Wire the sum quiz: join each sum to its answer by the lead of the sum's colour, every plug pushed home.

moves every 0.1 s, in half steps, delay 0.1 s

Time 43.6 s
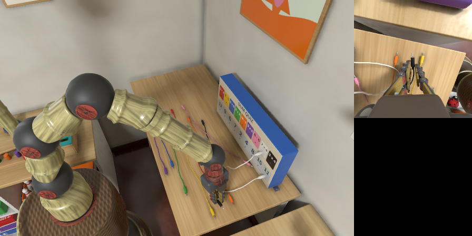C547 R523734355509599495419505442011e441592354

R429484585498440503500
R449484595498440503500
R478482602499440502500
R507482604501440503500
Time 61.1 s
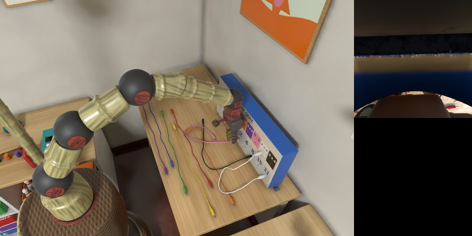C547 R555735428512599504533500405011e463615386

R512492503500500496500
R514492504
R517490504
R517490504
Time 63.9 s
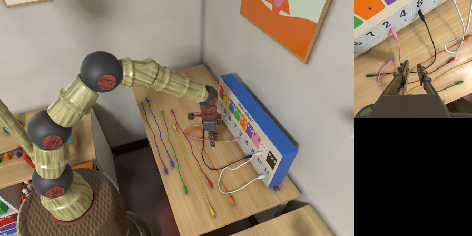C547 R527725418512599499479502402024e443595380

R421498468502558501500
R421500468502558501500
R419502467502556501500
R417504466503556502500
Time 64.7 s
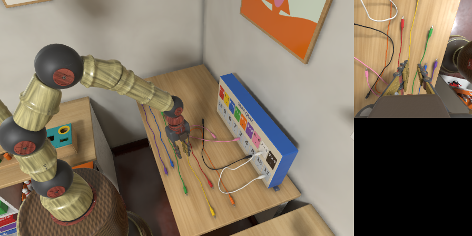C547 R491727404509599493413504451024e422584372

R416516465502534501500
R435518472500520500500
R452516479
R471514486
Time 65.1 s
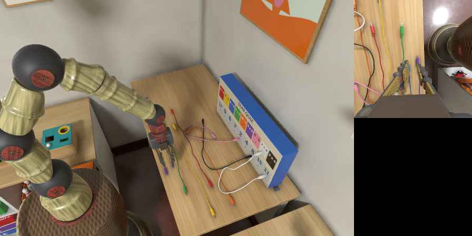C547 R475731397508599492404506471024e412581368

R484510492
R493506496
R497502498
hold
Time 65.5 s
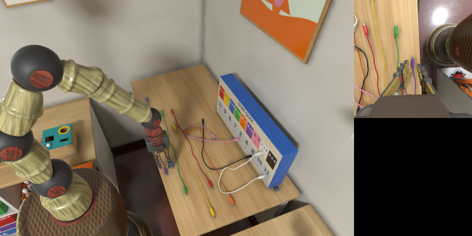C547 R472733396508599492404505471024e411581368

hold
hold
R496518510502498501500
R494542520503496499500
R496554517
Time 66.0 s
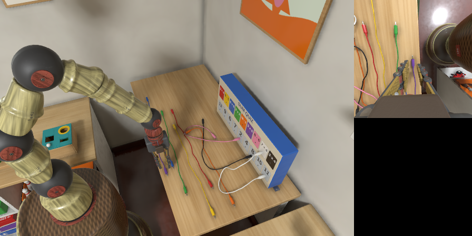C547 R472735397507599493405505471024e413582369

R498550506502498501500
R498532499
R500514496501500498476
R499504497501500498500
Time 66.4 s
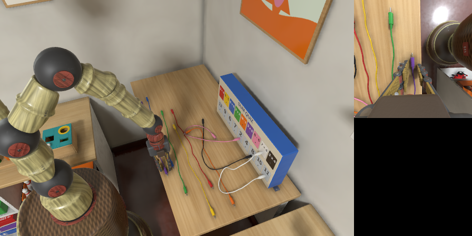C547 R471745399507600493405504469024e420587374

R499506497
hold
hold
hold
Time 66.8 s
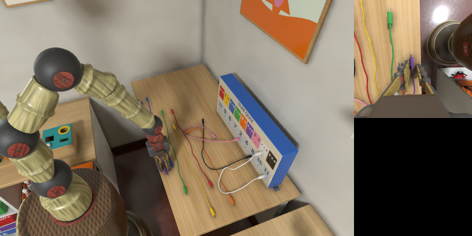C547 R471746399506600494405504469018e420587374

hold
hold
R504498498
R509476496500496500500
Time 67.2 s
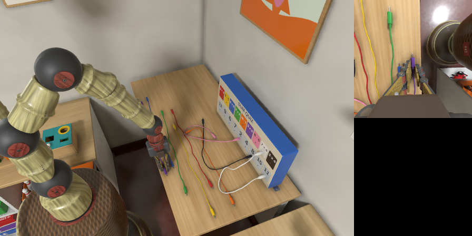C547 R471746399507600494405504469011e420587374

R518450497499490502500
R539432499496472507500
R561432501493454515500
R573444501488446519500
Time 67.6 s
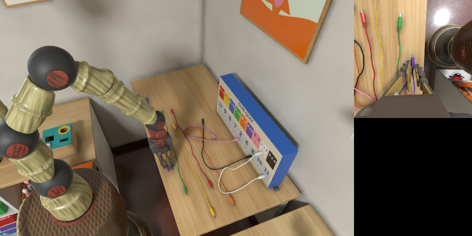C547 R476737399506600493409503460011e418584371

R571456500486444517500
R567462500484444514500
R565466499484444511500
R562470499485444509500
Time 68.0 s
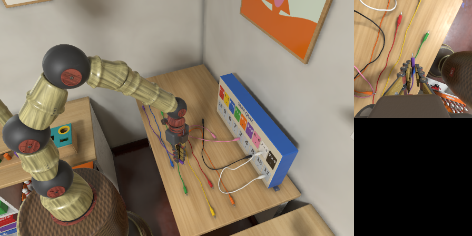C547 R491728400497599485433487427011e426586374

R562474499483446508500
R562478499481446507500
R563480498481444504500
R566482497480444502500
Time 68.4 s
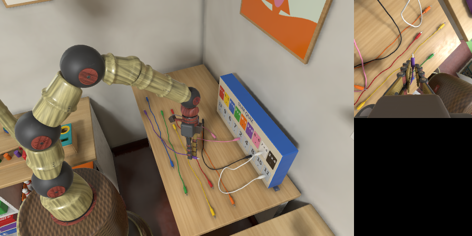C547 R505723400499596472468473409011e434589379

R569482496481444500500
R574486495481444497500
R581490492482446495500
R596496488484456495500
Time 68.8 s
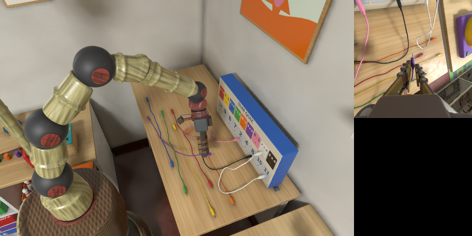C547 R520720400512591460507459409011e439593384

R609504482489468495500
R616518474495484497500
R614530471
R599544468
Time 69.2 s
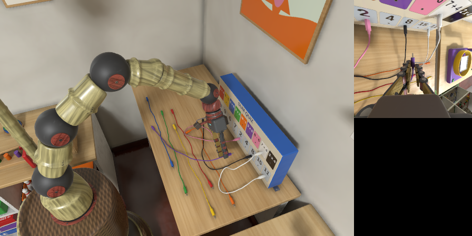C547 R542721397523587457528452417011e449601385

R580552468
R554548471
R536538478
R523522486
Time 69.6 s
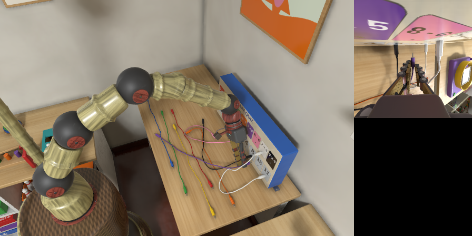C547 R560732391523587457528452417011e462613385

R515510495
R509502501
R503500499
hold
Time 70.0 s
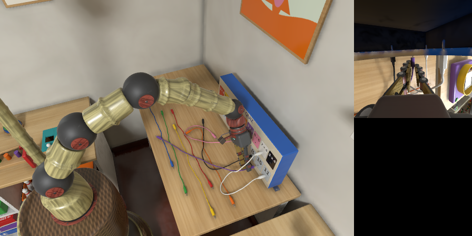C547 R564735389524587457528452417011e466617385

R498496499
hold
hold
R504498500499498502500
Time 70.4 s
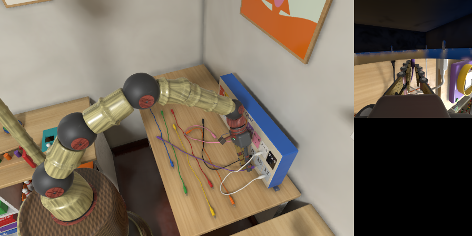C547 R564735389524587457528452417011e466617384

R510498504498496503500
R510498504
R508496503500498500500
R509494501
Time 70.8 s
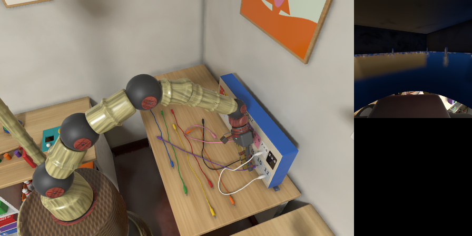C547 R566736390523587457530451418011e467618385

R511494502
hold
R506494502
hold
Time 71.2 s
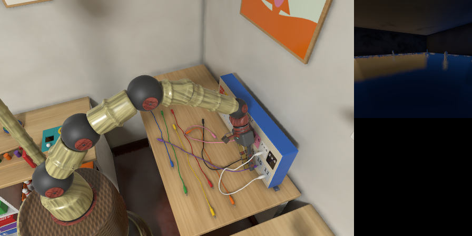C547 R568736391523587457530451418011e468620385

hold
hold
R502494501502498494500
R501492503504494490500
R502492504504496490500
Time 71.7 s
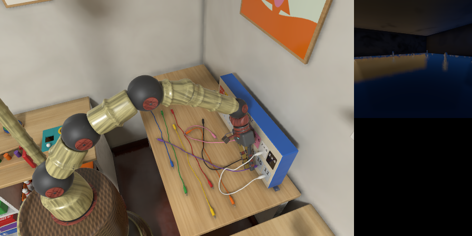C547 R568736391524587457530451418011e468619385

R504490505503498495500
R508492505
R513492506502498497500
R515492507
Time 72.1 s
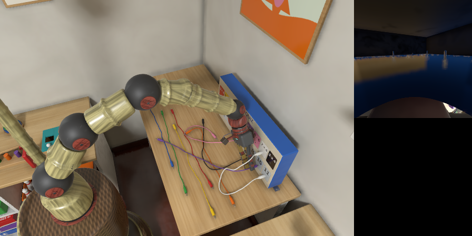C547 R568736391527587459530452418011e467618385

R517490506
R517490506
R517490506
R515490507
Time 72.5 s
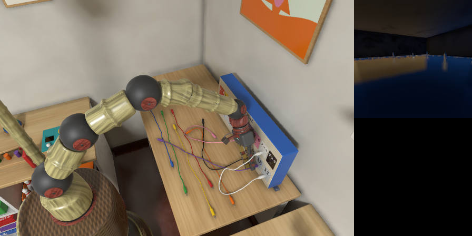C547 R569736391527587459530452418011e468619385

hold
Re505496503
hold
hold
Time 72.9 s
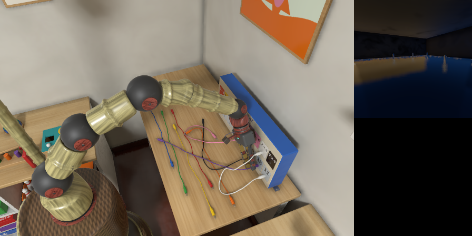C547 R569736391527587459530452418011e468620385

R503494502502498497500
R500496500501498498513
R497496501
hold
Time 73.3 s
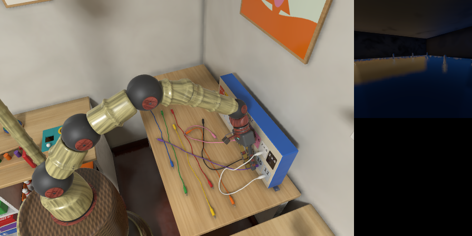C547 R569736391527587459530452418011e468619385

R497496501501500498500
hold
hold
hold
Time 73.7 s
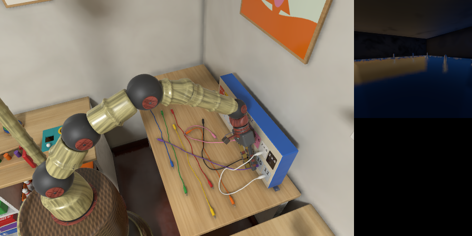C547 R569736392527587459530452418021e468618385

hold
R496492500
R479478503
R458456506
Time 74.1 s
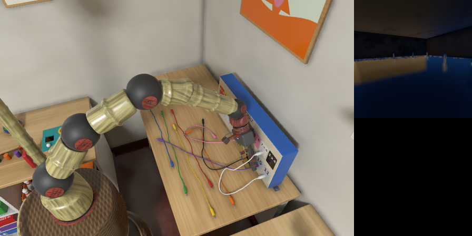C547 R569736391527587459530452418024e467618385

R441426510502504501500
R435406508503512502500
R439394495508524503500
R446396477511536505500
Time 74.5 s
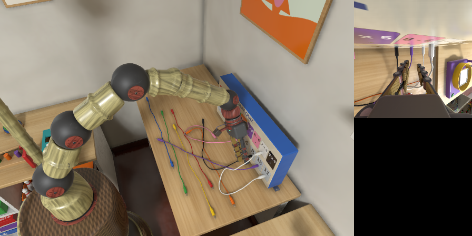C547 R558722393526587459527453416024e458606384

R454418461516546505500
R455448452518554505500
R456476446519556503500
R461494446519558500500
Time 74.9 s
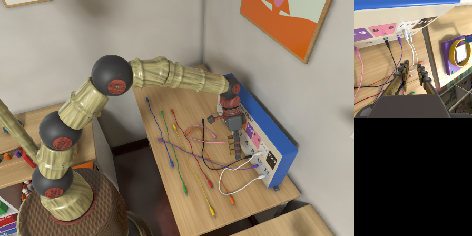C547 R548705387512592463500463407024e450596377

R462510447520558498500
R464518449519556496500
R467524448519556493500
R465528447517556492500
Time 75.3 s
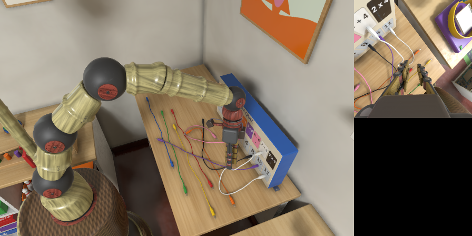C547 R540707376501597474461476411024e448593368

R465534447515554491500
R465536447515554488500
R462544445513554487500
R461548442512554484500
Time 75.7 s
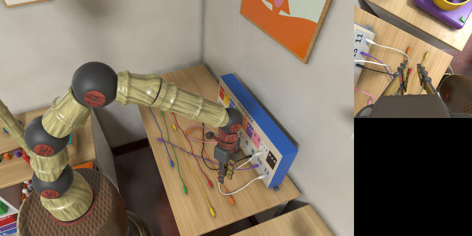C547 R533715365500599486427490432024e444590360

R461552439510550485500
R462550440506544487500
R469544452503528492500
R477536466500510496500
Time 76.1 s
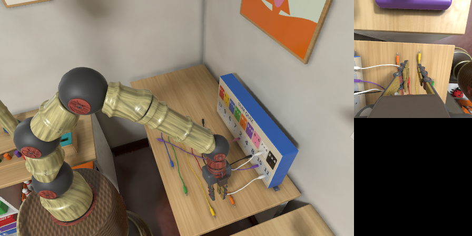C547 R525726352506600493407503464024e440589353

R485526479
R490514489
R496506495
R497502498500500500500
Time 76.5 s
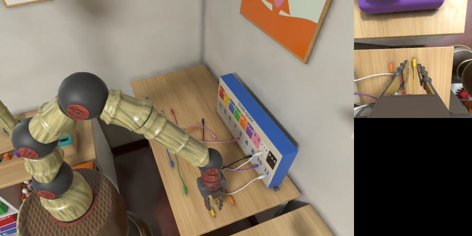C547 R522733346508599493405505468024e441590351

R497498501
hold
hold
hold
hold
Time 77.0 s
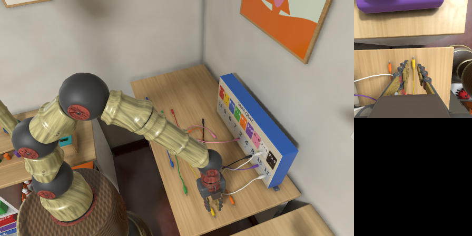C547 R522733346508599493405505468024e441590351

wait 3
R493518515
R490542527500502500500
R490556522
R498550511
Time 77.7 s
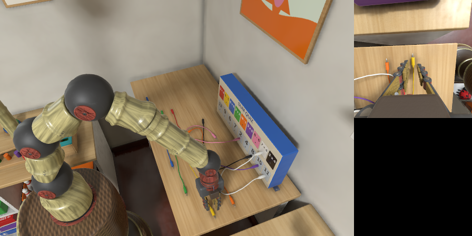C547 R521739349507599493405505469024e443592352

R499532502
R498512499501500498476
R498502499
R498504499
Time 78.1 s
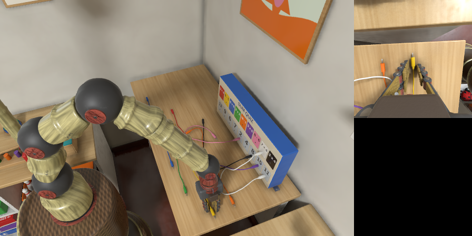C547 R521746350508599493405505469024e447596352

hold
hold
hold
hold
hold
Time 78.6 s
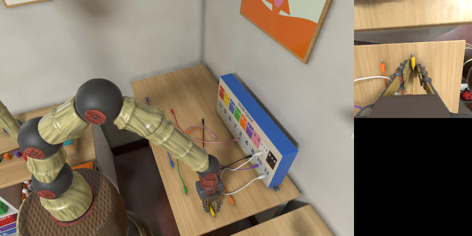C547 R521746350507600493405505469024e448596352

hold
hold
hold
hold
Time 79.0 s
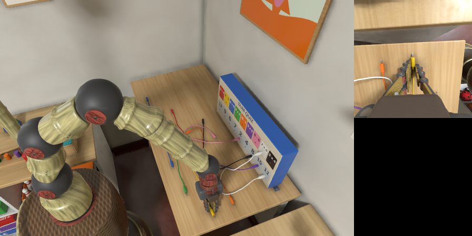C547 R521746350507600493405504469012e448596352

hold
hold
R499496502
R496474507500496500500
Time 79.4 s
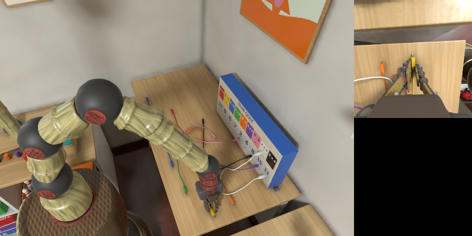C547 R521746350507599493405505469011e448596352

R491448518500488500500
R483430546500470500500
R475434572499452502500
R479448584499442502500
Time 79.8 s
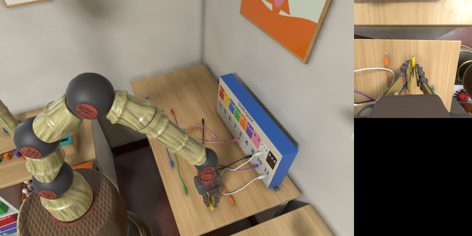C547 R519738355509599494409505459011e441591354

R487462584499440502500
R496470581499440502500
R500476578499440502500
R508480576499440502500
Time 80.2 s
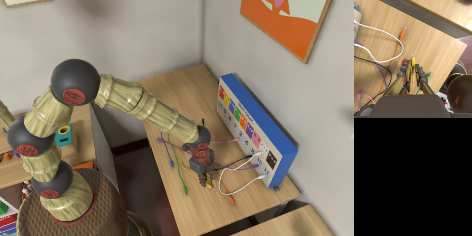C547 R517729372510599496435503424011e435587360

R516484575499440502500
R525486573499440502500
R533490571500440500500
R543496570498442499500
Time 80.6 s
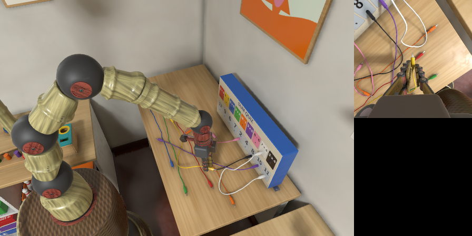C547 R520726388510600499474501403011e436588366

R554500568498442499500
R572508565498442499500
R586514562501448498500
R593522552501468498500
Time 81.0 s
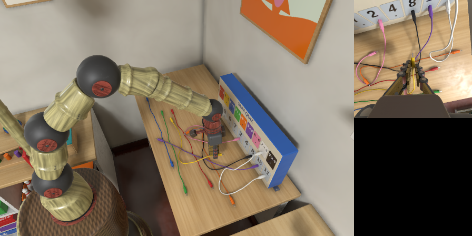C547 R532726403509600501517500402011e446595373

R588528540
R571526526
R552522515
R533512507
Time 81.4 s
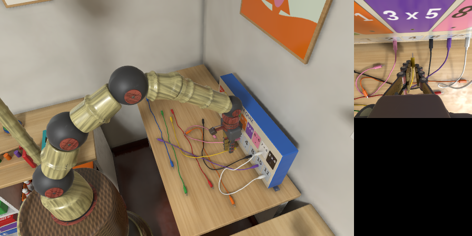C547 R550733413508600502531500405011e460608379

R521506504
R511500502
R504498500
hold
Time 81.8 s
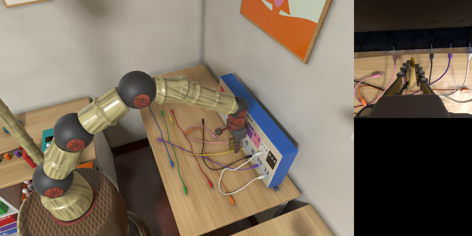C547 R556735415509600503531500405011e464612380

hold
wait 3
R499496497
hold
hold
